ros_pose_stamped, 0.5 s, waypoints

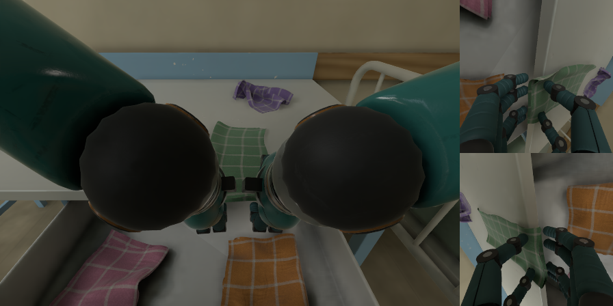R 446 -54 801, 64 6 -76, -77 6 -64, 24, tips 0 -22 146, 12 19 146, -12 19 146. L 444 26 803, 64 -8 -76, 77 7 64, 23, tips 0 20 145, 12 -21 146, -12 -20 146. Base. Head 0 34. Camera 196 0 1057, 83 0 -56, 0 -100 0
right_pose: {position: {x: 0.4461, y: -0.0541, z: 0.8009}, orientation: {x: -0.651, y: 0.677, z: -0.215, w: 0.269}}
right_gripper: {position: 0.0237}
right_thumb: {thumb_x: 0.0000, thumb_y: -0.0219, thumb_z: 0.1456}
right_index: {index_x: 0.0115, index_y: 0.0187, index_z: 0.1463}
right_middle: {middle_x: -0.0115, middle_y: 0.0192, middle_z: 0.1462}
left_pose: {position: {x: 0.4442, y: 0.0264, z: 0.8033}, orientation: {x: 0.649, y: 0.678, z: 0.207, w: 0.275}}
left_gripper: {position: 0.0235}
left_thumb: {thumb_x: 0.0000, thumb_y: 0.0203, thumb_z: 0.1451}
left_index: {index_x: 0.0115, index_y: -0.0207, index_z: 0.1465}
left_middle: {middle_x: -0.0115, middle_y: -0.0197, middle_z: 0.1464}
base: {forward: 0.0000, left: 0.0000, turn_left: 0.000}
head: {pan: 0.000, tilt: 0.599}

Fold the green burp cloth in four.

right_pose: {position: {x: 0.4461, y: -0.0549, z: 0.8065}, orientation: {x: -0.652, y: 0.677, z: -0.213, w: 0.267}}
right_gripper: {position: 0.0044}
right_thumb: {thumb_x: 0.0000, thumb_y: -0.0089, thumb_z: 0.1427}
right_index: {index_x: 0.0115, index_y: 0.0101, index_z: 0.1443}
right_middle: {middle_x: -0.0115, middle_y: 0.0097, middle_z: 0.1445}
left_pose: {position: {x: 0.4447, y: 0.0275, z: 0.8094}, orientation: {x: 0.649, y: 0.678, z: 0.207, w: 0.276}}
left_gripper: {position: 0.0078}
left_thumb: {thumb_x: 0.0000, thumb_y: 0.0127, thumb_z: 0.1451}
left_index: {index_x: 0.0115, index_y: -0.0118, index_z: 0.1465}
left_middle: {middle_x: -0.0115, middle_y: -0.0109, middle_z: 0.1464}
